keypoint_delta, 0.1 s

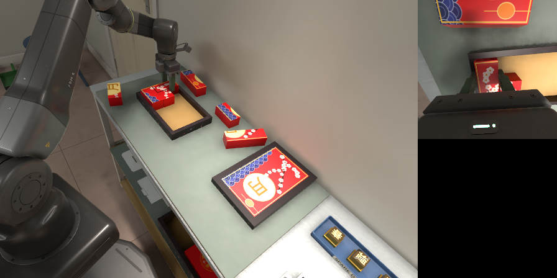R -112 609 866, 0 100 0, 60 0 -80, 48. Camera 668, 7 73 68, 100 -9 0

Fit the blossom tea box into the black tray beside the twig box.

R500500500491500512509500489
